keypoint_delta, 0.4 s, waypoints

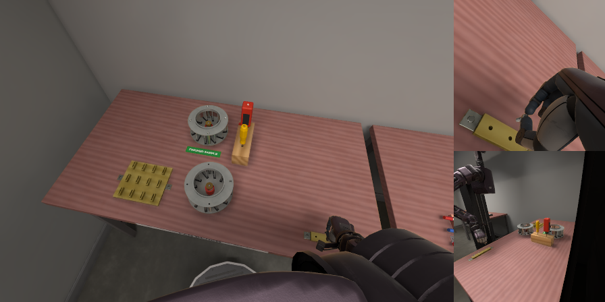R 331 726 161, -1 100 0, 32 0 95, 0, tips 14 29 91, 16 46 92, 6 36 61, -8 34 54, -18 33 49. Base. Head -14 56. Camera 798, 0 83 55, 100 0 0

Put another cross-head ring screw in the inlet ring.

R377469579507501495488501497t500501499i500499499m500500500r500500500l500500500 B500500500
